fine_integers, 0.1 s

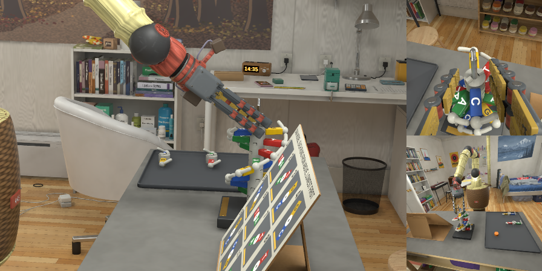R 730 -27 219, 77 24 -59, 29 -96 0, 45. Camera 696 -1428 527, -5 97 -24, 100 6 3
73015,-2715,21853,-26530,-3968,-13539,4479

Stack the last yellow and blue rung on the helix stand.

73015,-2683,21867,-26535,-3955,-13560,4466
